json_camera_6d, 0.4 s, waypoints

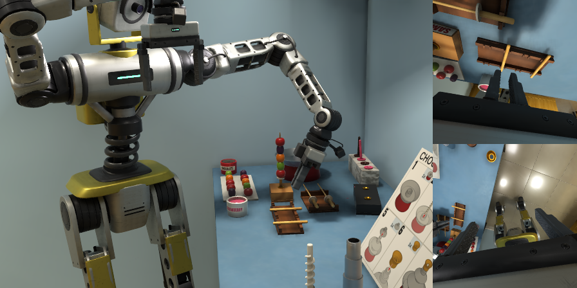R -89 -130 1043, 5 97 25, -85 17 -50, 110. L 233 116 1449, -39 89 22, 1 25 -97, 17. Base. Camera 586, -5 -97 -25
{"right": {"position": [-0.089, -0.130, 1.043], "rotation": [0.527, 0.186, -0.829, -0.848, 0.172, -0.501], "gripper": 0.110}, "left": {"position": [0.233, 0.116, 1.449], "rotation": [0.920, 0.378, 0.103, 0.007, 0.245, -0.969], "gripper": 0.017}, "base": [0.000, 0.000, 0.000]}

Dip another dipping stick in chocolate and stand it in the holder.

{"right": {"position": [-0.089, -0.130, 1.043], "rotation": [0.527, 0.186, -0.829, -0.848, 0.172, -0.501], "gripper": 0.110}, "left": {"position": [0.199, 0.189, 1.470], "rotation": [0.920, 0.380, 0.099, -0.001, 0.254, -0.967], "gripper": 0.017}, "base": [0.000, 0.000, 0.000]}
